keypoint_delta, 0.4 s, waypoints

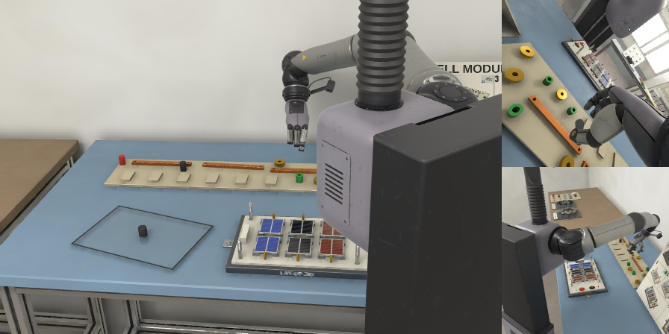R 91 616 1310, 0 100 -1, -9 -1 -100, 12, tips 14 21 90, 14 56 91, 5 36 62, -8 34 55. Base. Camera 694, -2 45 89, 100 5 0

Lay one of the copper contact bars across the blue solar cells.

R501574513502500497499500506t500500500i500501500m500500500r500500500 B500500500
